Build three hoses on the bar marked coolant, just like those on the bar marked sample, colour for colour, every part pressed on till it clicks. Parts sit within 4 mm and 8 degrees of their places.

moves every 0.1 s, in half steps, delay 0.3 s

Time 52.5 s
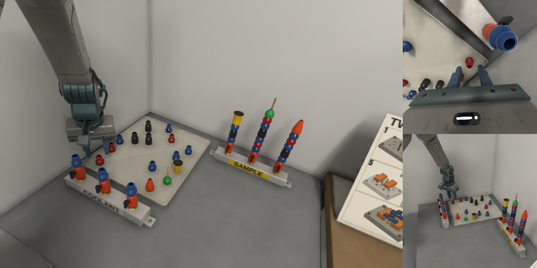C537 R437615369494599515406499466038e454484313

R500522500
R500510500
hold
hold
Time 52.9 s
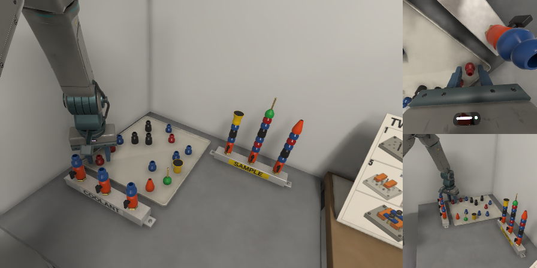C537 R437622369494599515406499466038e453489317

R500500500499500498462
hold
hold
hold
hold
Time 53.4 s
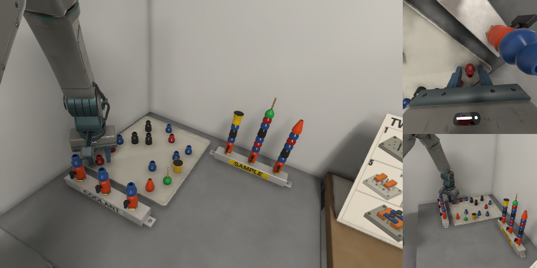C537 R437623369494599515406499466038e452490318

hold
R502490499
R500476497
R503454492
R508436482
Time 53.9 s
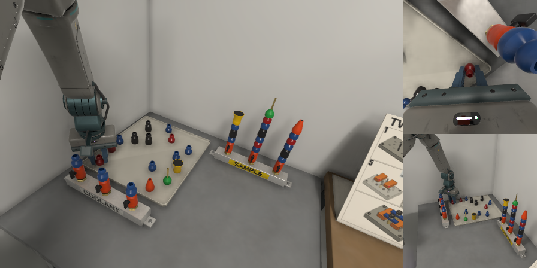C537 R437623369495599514406500466023e452490318

R520426465500502500500
R527426448500504500500
R533432437500506500500
R535438430500506500500
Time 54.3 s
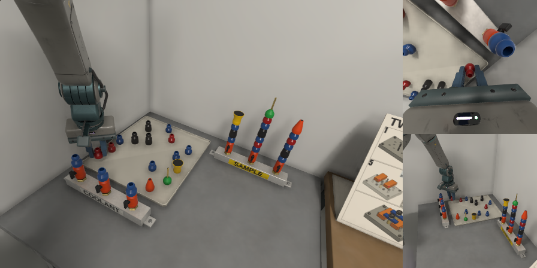C537 R438614367495599515406500466023e454483312

R537444429498506501500
R537452429498506501500
R533464437
R527478448499504498500
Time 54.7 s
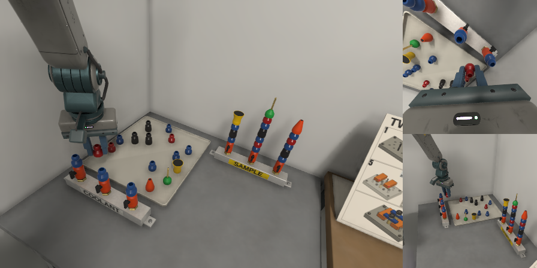C537 R445600355495599516405500470023e458469296

R517494467
R510504484
R505506493
hold
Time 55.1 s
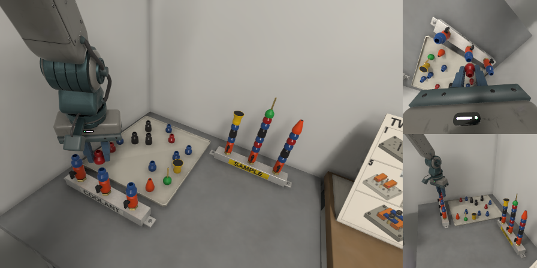C537 R452591340496599515404500474023e461462282

hold
hold
R498510501
R498520501
R498524501501500502500
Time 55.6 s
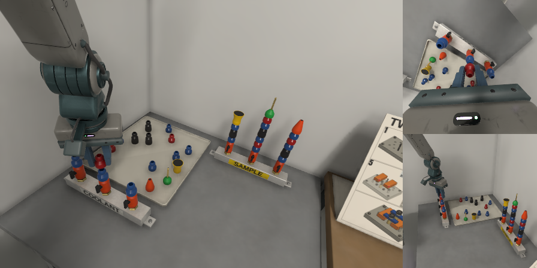C537 R453592339496599515404500474023e462461281

R500522500
R502518499
R499516498
R500512500
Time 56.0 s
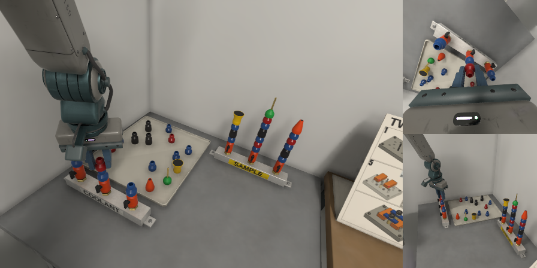C537 R453596339496599515404500474023e462463284

R500510500
R500510500
hold
R500510500
